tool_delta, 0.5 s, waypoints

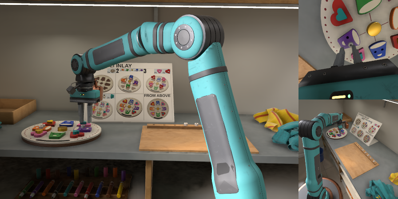R -252 342 1315, 0 100 0, -97 0 23, 23. Camera 404, 0 19 98, 100 -2 0

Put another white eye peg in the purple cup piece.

R412313496
